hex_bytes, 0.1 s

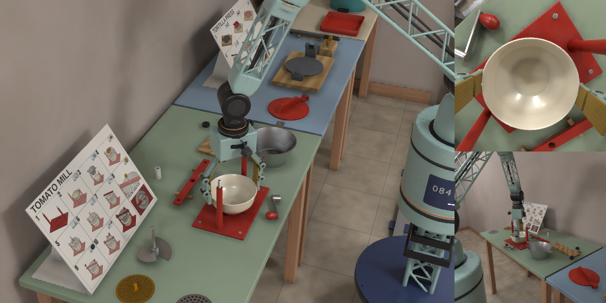R 19 1207 1442, 0 100 1, -91 0 -41, 151. Base. Camera 1270, 0 59 81, 100 0 0

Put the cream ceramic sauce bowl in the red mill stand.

8008008007FC80D800346800800800
